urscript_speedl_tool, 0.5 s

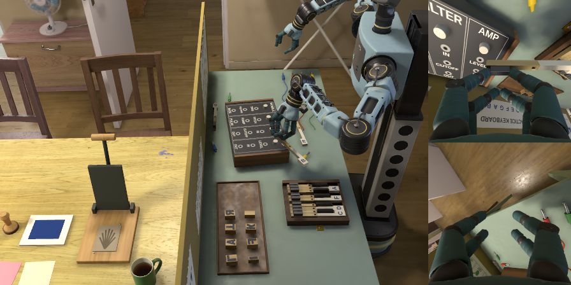R 295 1133 1946, -42 89 16, 73 44 -53, 42, tips 19 -29 131, 19 29 131, -19 29 131, -19 -29 131. L 196 1123 1277, -38 90 -22, 50 0 -87, 26, tips 19 22 130, 19 -21 131, -19 -7 127, -19 8 127. Base. Camera 1264, -3 67 74, 100 4 0

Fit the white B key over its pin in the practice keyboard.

speedl(in_tool([0.000, 0.000, 0.000, 0.00, 0.00, 0.00]), a=5) # right
rq_move(160) # right
set_thumb([0.000, 0.000, 0.000]) # right
set_index([0.000, 0.000, 0.000]) # right
set_middle([0.000, 0.000, 0.000]) # right
set_ring([0.000, 0.000, 0.000]) # right
speedl(in_tool([-0.070, 0.185, 0.051, -0.50, 0.01, -1.02]), a=5) # left
rq_move(229) # left
set_thumb([0.000, 0.000, 0.000]) # left
set_index([0.000, 0.000, 0.000]) # left
set_middle([0.000, 0.000, 0.000]) # left
set_ring([0.000, 0.000, 0.000]) # left
set_base([0.000, 0.000, 0.000])
